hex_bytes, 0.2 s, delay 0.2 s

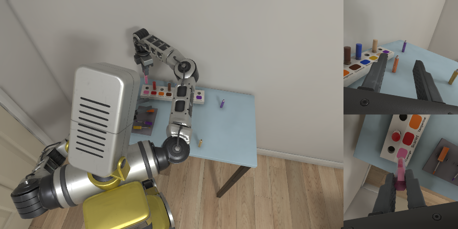R -111 809 797, 1 100 0, 49 -1 -87, 16. L -89 850 617, 94 0 34, 34 0 -94, 40. Base. Camera 999, 3 84 55, 100 -3 0

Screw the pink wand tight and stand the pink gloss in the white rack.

80D7E18F38077F884BF1C800800800800800800A39800800800
